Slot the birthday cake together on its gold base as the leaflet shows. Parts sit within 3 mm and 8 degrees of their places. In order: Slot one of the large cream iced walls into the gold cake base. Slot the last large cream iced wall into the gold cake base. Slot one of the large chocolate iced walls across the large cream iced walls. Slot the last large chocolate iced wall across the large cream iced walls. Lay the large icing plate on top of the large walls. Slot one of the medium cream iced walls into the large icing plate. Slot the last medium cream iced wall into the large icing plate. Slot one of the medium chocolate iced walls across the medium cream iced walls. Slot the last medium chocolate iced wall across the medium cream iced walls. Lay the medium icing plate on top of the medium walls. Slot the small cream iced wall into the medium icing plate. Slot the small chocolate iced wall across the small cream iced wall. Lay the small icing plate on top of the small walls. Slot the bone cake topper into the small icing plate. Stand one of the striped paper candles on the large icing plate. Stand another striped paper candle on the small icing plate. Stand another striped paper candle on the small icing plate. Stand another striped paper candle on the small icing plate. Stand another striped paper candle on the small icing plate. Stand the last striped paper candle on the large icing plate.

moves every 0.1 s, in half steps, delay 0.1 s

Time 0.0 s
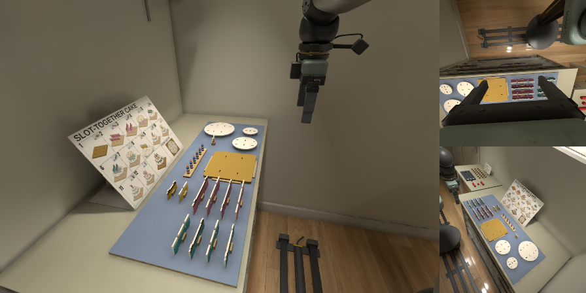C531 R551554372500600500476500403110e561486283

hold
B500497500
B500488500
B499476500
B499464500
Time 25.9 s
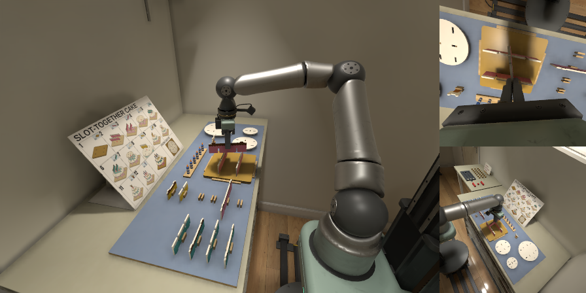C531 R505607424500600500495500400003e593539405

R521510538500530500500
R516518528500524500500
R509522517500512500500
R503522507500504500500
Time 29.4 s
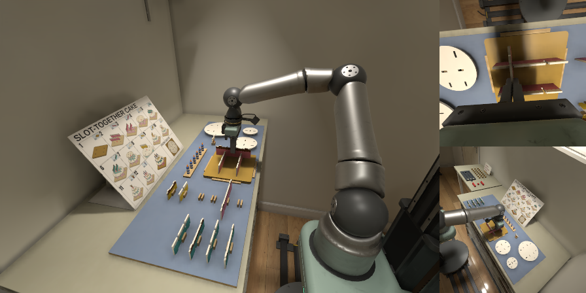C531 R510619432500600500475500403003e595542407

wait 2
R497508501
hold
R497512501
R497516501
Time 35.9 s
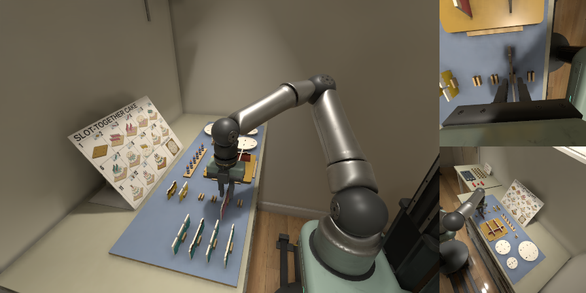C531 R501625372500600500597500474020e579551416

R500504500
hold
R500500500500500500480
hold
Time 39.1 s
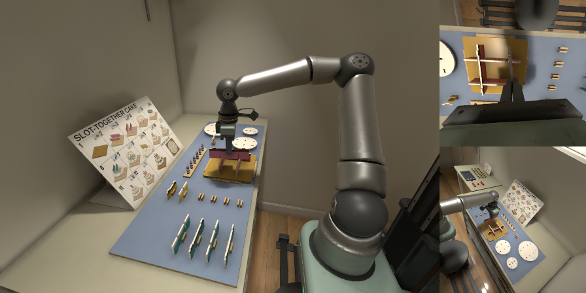C531 R504607411500600499485499401003e593534400

R501524517502516501500
R500526507500506500500
R499518502500502500500
R500508500
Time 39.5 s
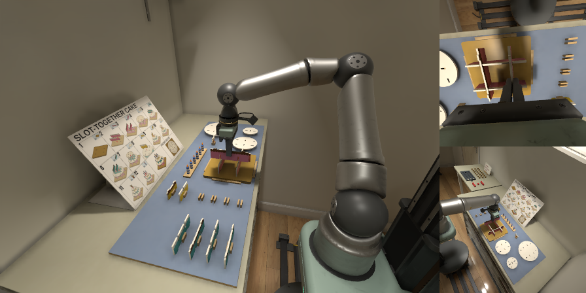C531 R505611414500600500475500403003e592534400

hold
hold
hold
R501506498
R503514499
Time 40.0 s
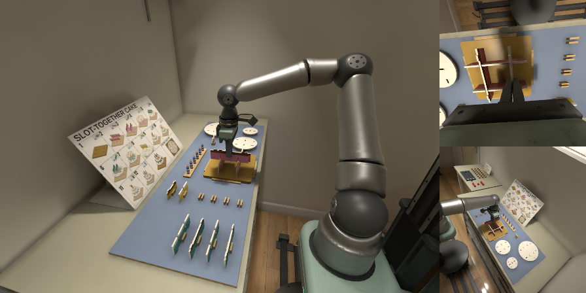C531 R505612414500600500474500403003e592534400

R502520501
R499524502
R498524503501500498500
R500518504
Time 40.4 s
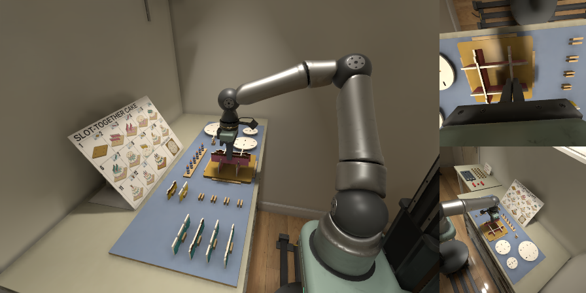C531 R505616414500600500474500403003e591535401

R501512503500500500500e501508510
R499508502
R500508500
R500508500
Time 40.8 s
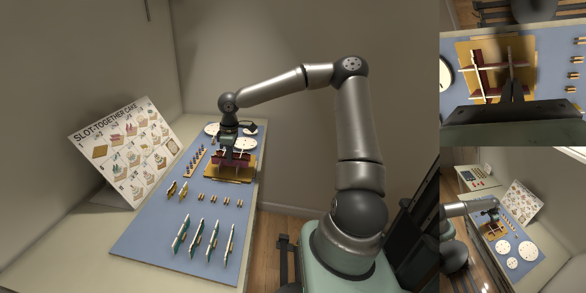C531 R505618415501600500475500403003e591536403

hold
hold
hold
R500514500
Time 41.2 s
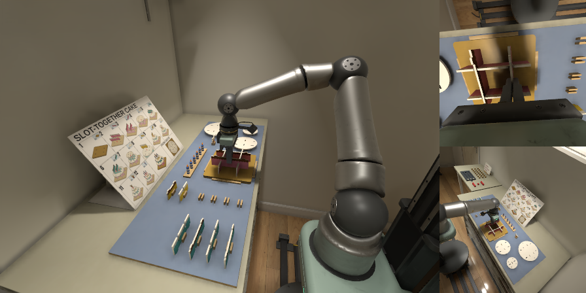C531 R505619415501600500474500403003e591536403

R500528500
R500524500
R500514500500500500500
hold
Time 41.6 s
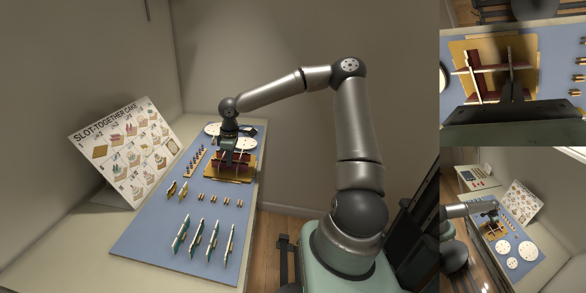C531 R505623415500600500475500403003e591537404

R500504500500500500510
hold
hold
hold
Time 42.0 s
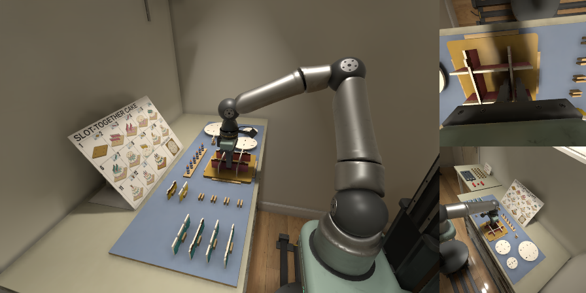C531 R505624415500600500475500403013e591537404

R500496500
R500478500
R500458504500500500540e510492492
R499446525500500504540e516496493
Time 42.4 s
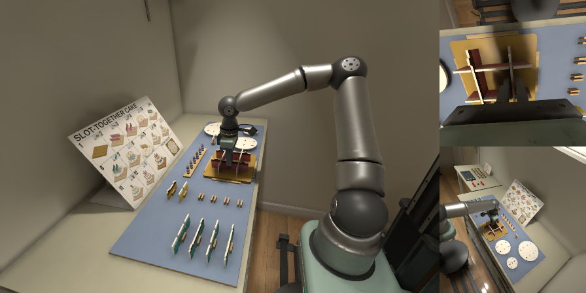C531 R505619415500600500475500403024e592536402

R496446549501500510540e521502496
R494470576505500515517e523518512
R492500595505500519500e523534528
R493512605506500522500e522542534
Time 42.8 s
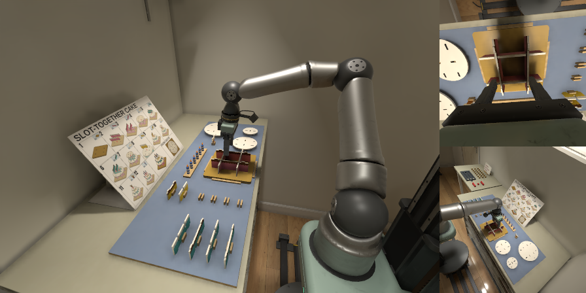C531 R504612431489599503475500403069e596540405

R492512604506500522500e520544533
R492512604506500522500e516548535
R491512606508500521500e515550534
R492510604508502521500e510552534
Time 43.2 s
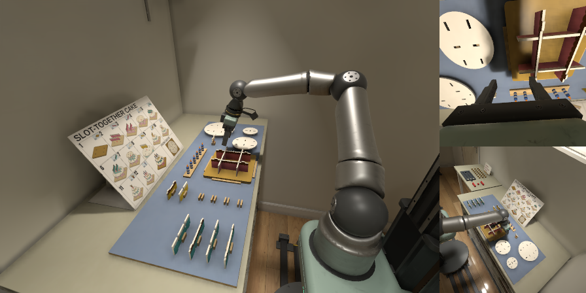C531 R502614454473596507475500403069e600551413

R492510604506500522500
R492510604506500522500
R492510604507500523500
R492510604507500523500e493564531
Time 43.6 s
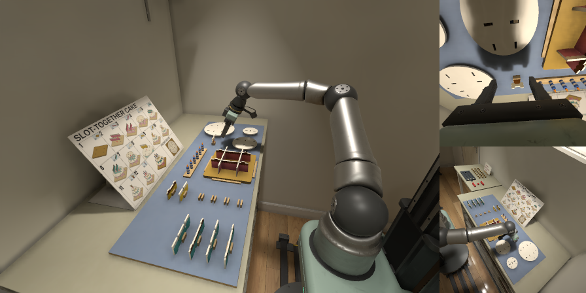C531 R500616475459591510475499403069e600560418

R492510604506502522500e483568532
R490508603506500522500e474566529
R492508600508500521500e465562528
R494518585506502517500e466558522
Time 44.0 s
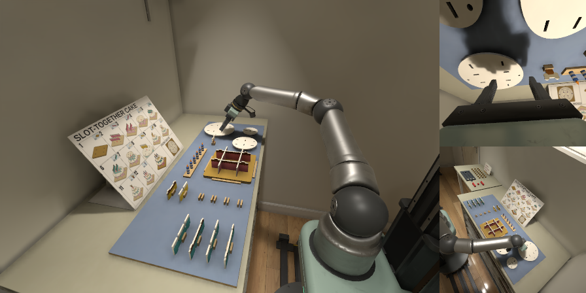C531 R499619501443581514475499403069e594578427

R493526563503502514500
R495526536
R497522512502500504500
R499512502
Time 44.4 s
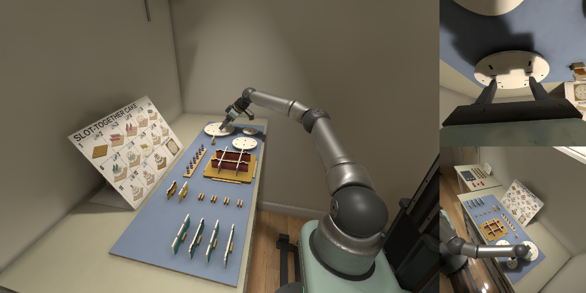C531 R498624510438577516474499403069e590586429

hold
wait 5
R498500499
hold
hold
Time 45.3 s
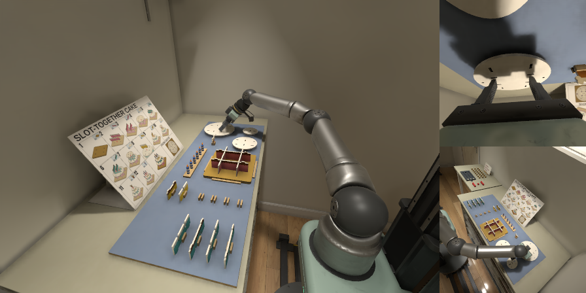C531 R498625510438576516474499403069e590586429

hold
R501502498
R501506498501500498500
R502508501
R500508500
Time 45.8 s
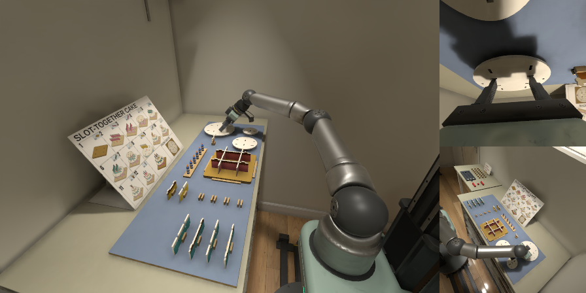C531 R498626510438577517474500403069e590586429

hold
hold
R500502500500500500489
hold
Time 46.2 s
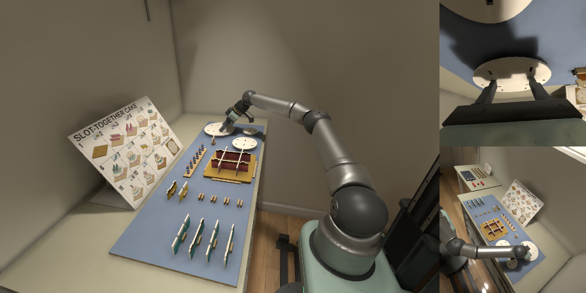C531 R498626510438577516474500403064e591586429

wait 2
R500500500500500500493
R499482497
R500460488
R506448459
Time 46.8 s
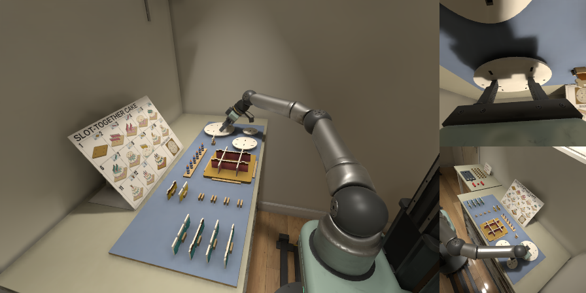C531 R498624509438577516474500403064e591584429

R512450428e567454477
R515462409e577456472
R515478400e573454467
R515486397e569456462
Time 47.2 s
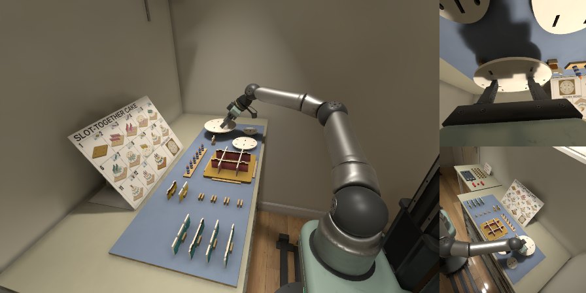C531 R500615496438577517474501403064e603576424

R516488395e560458461
R516492395e555458458
R515492397e550456455
R515490397e544456454
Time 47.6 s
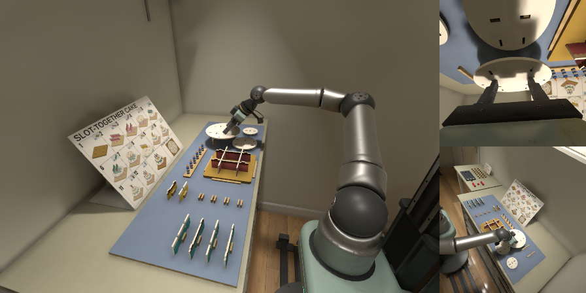C531 R504612470438577517474500403064e620563413

R515490397e539456451
R515492397e534456450
R513492396e531456448
R515490397
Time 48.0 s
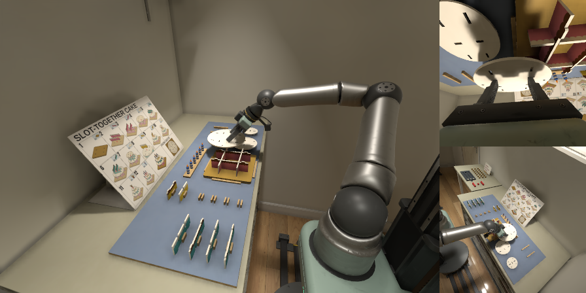C531 R507610447438577517474500403064e627552401

R514492401
R512504414
R509516433
R505520464
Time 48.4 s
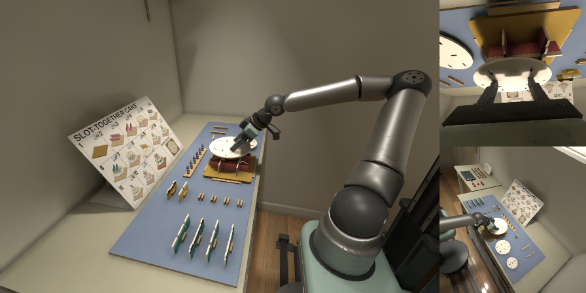C531 R510611426438577517474500403064e631543390

R501520487
hold
hold
R500500500
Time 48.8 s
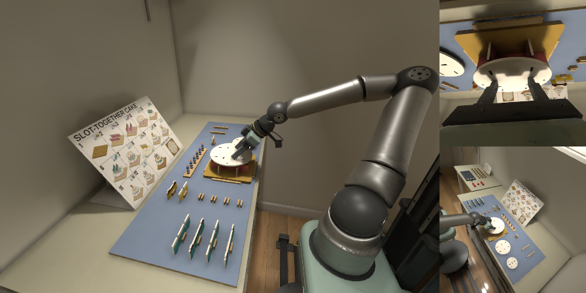C531 R511614423438577516474500403064e630542389

hold
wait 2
R502504501
R503510502
R500506500
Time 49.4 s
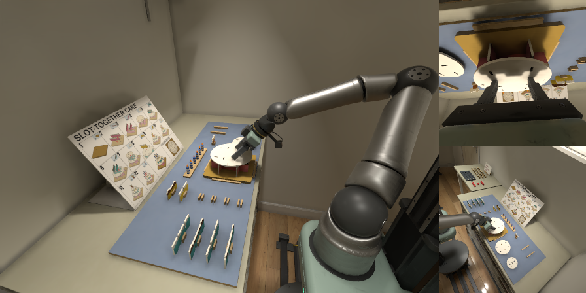C531 R511615423438577516474500403064e630542389

R499502497
R499502495
R499502495
R499502495
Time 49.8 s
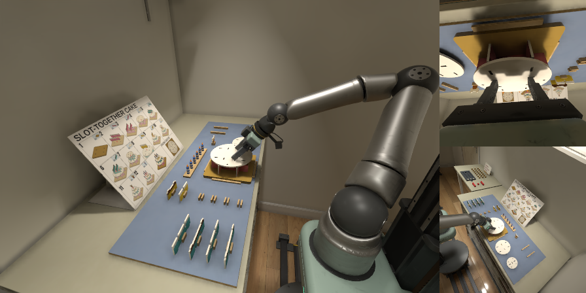C531 R511615422438577517474500403064e630542389

hold
R500504500
R501506503
hold
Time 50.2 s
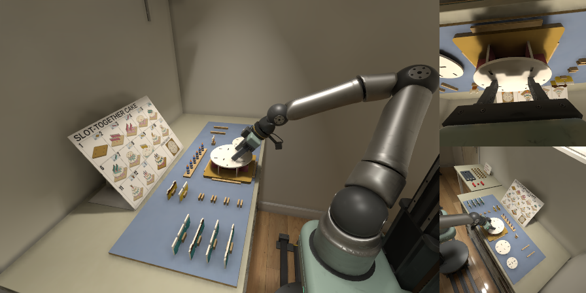C531 R511616422438577516474500403064e630542389

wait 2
R499502502
R499504502
hold
R500504500500500500510
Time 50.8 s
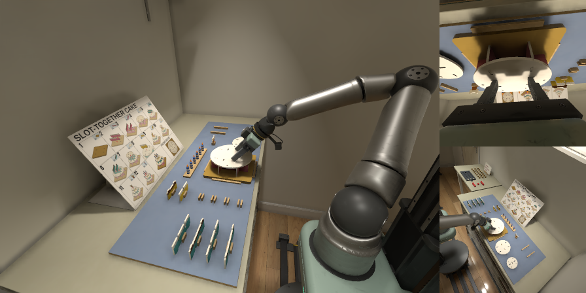C531 R511616423438577516474500403064e630542389

R500502500500500500505
hold
hold
hold
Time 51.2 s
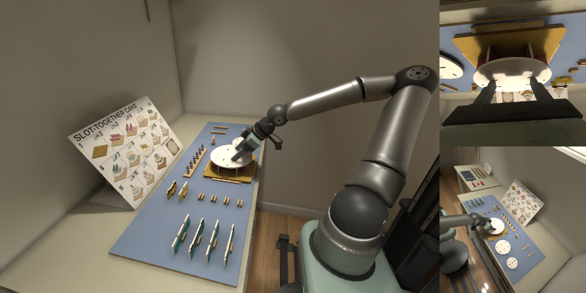C531 R511616423438577516475500403074e630542389

hold
R500500500
R499480497e509510501
R497462489501496498460e514512499
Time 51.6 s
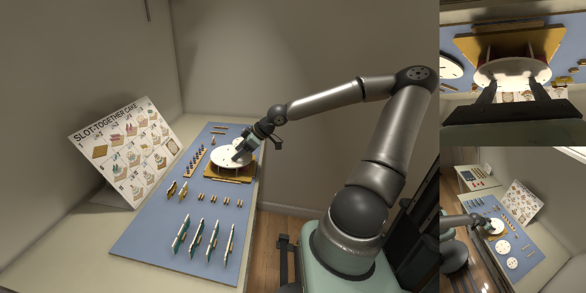C531 R511614422438577516475500403069e631543389

R491468464504484493460e505506503
R485484440507472488481
R482496429508468486500
R481502426508468486500
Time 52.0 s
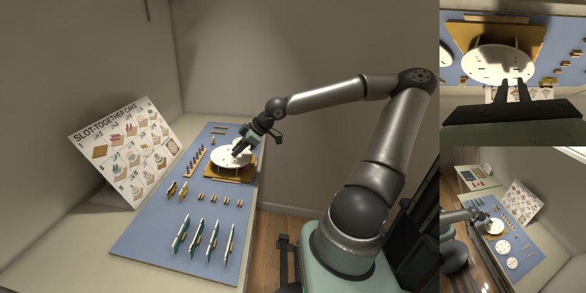C531 R508610411442581509492506400020e629543391

R482506429508468486500
R484506430506466485500
R484506432507466484500
R484504432509468485500
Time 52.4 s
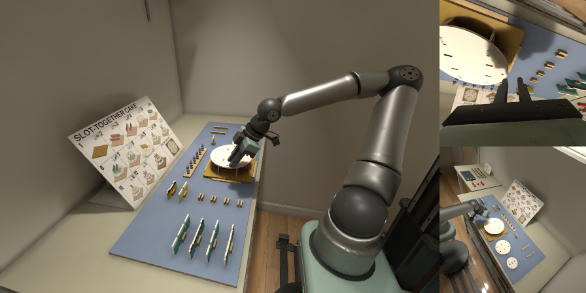C531 R505611397449586502516511402020e624542394

R486504434508468486500
R485504435508466486500
R485506435506466485500
R485506435506468485500
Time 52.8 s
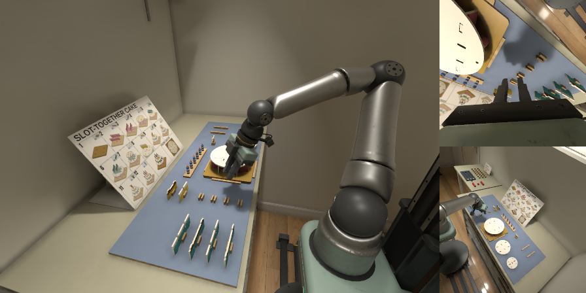C531 R501612380461592495545514412020e611539399

R486504438508468486500
R486504438508468486500
R487504436508468486500
R487504436509468485500
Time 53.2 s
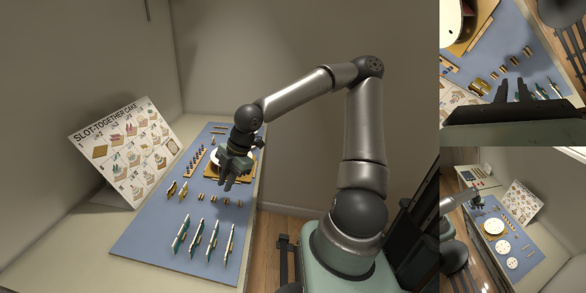C531 R498613368471595493564514424020e600536400

R487504436509466485500e422488502
R485504435506466485500
R485504435506468485500
R483504434508468486500
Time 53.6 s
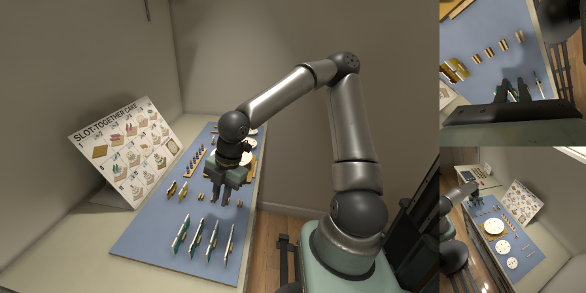C531 R494614352486599494584509447020e578532399

R484504432508468486500
R486504434508468486500
R486514441507472488500
R489522452505478491500
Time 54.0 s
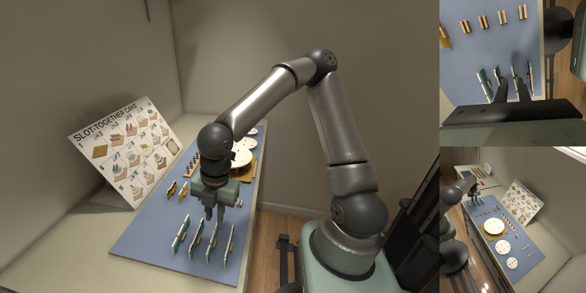C531 R491616337497600498595502469020e560530393

R493524473503488495500
R497524489501496498500
hold
R500504500
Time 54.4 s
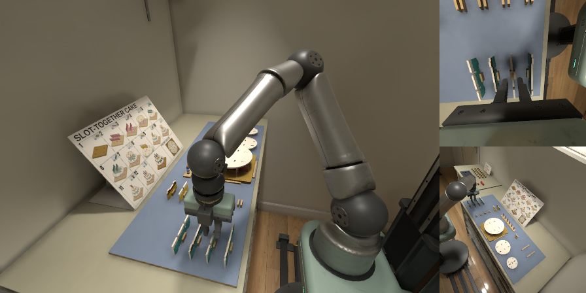C531 R490620333500600500597500475020e553530390

hold
hold
R499516502
R501530503
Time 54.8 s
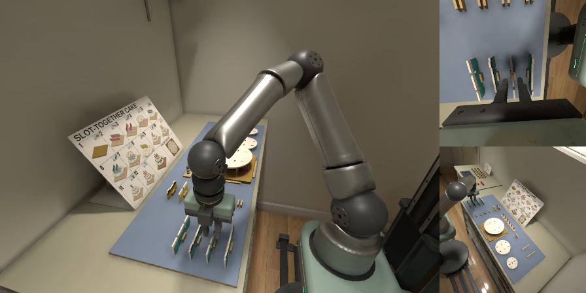C531 R490622333500600500597500474020e553530390

R502532501
R502524501
R500514500e491508507
hold
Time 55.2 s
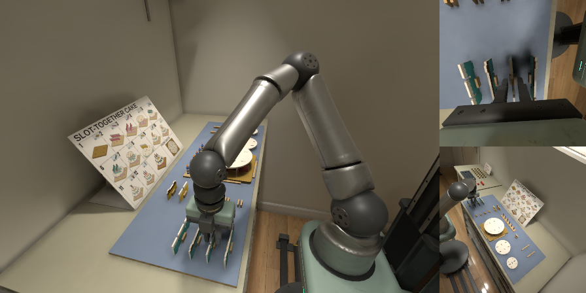C531 R490627334500600500597500474020e551531390

R500500500
hold
R500500500500500500480
R500500500
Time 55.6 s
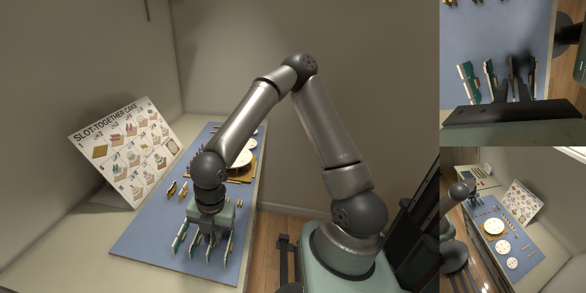C531 R490627334500600500597500474011e550532391

hold
hold
R500486500
R500464500
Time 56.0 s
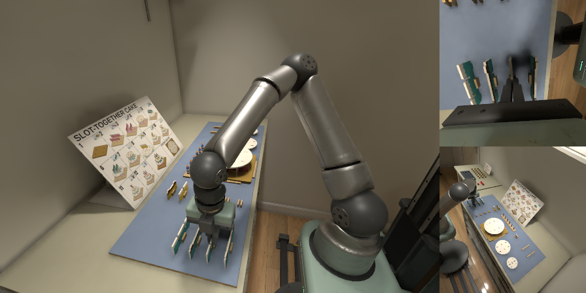C531 R490626334500600500597500474003e551532391

R505450519
R513448552499500497500
R519456581
R523472598498500496500e569524548
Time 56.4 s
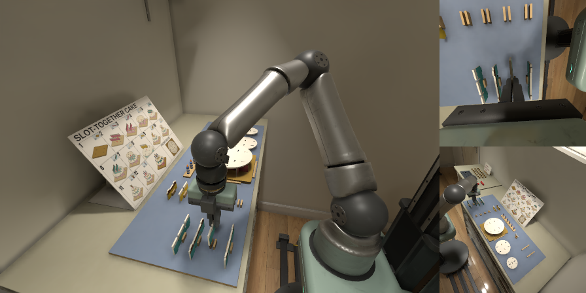C531 R493615344501600499597499474003e563532396

R527484604499500495500e567530547
R525490606500500496500e565528539
R525488606502500497500e562528532
R525486606500500496500
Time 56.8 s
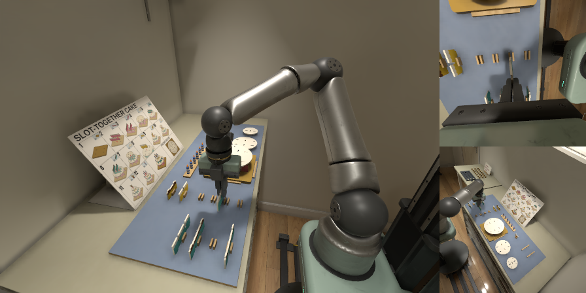C531 R499612368504600498597496474003e578538406

R525488606500500496500
R525488606500500496500
R525488606
R525488606499500497500e537524515
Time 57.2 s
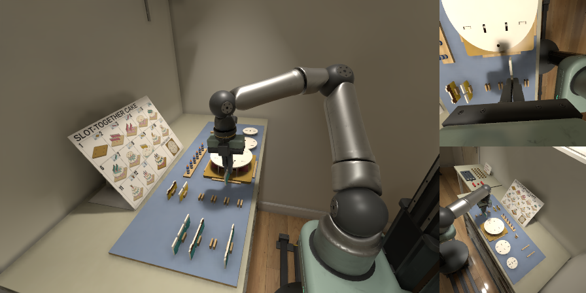C531 R505609392506600498597493475003e590544410

R526488604500500496500e530524516
R525488606500500496500e523522512
R523494598e517520510
R519508581501500498500e512520512
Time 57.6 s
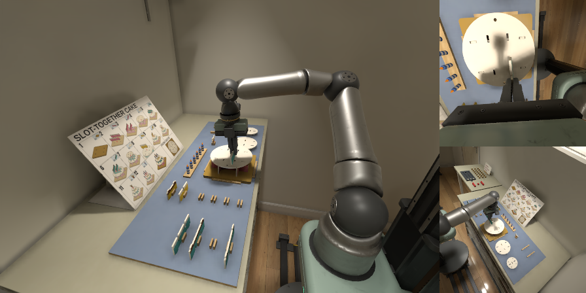C531 R510607415509600496596490475003e595549413

R512520554501500498500e505518512
R505526524501500498500
R501520505
R500510500
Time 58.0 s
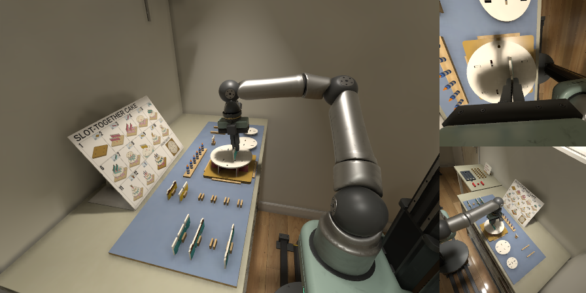C531 R512611422510599497596489475003e596552415

hold
hold
hold
R500504500
R500508500
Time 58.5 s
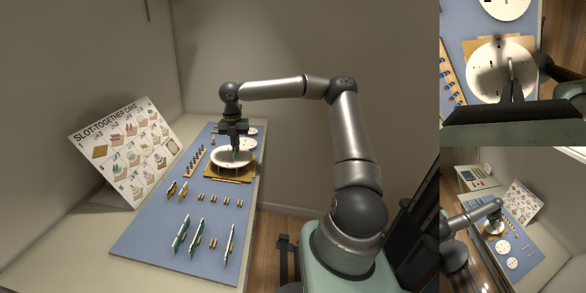C531 R512612422510599497596489475003e596552415

R500506500
R497502501
hold
R497504501501500503500
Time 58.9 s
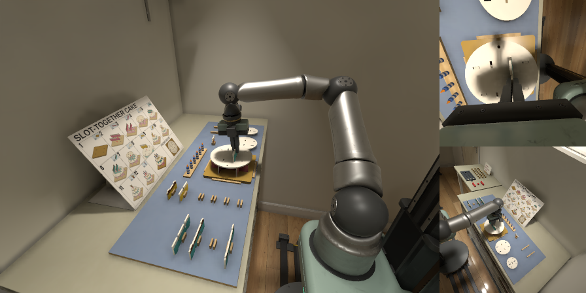C531 R512613422510599497596489475003e596553415

R500504500503500507500
R501504498503500511500
R504506498503500514500
R504508498505500512500
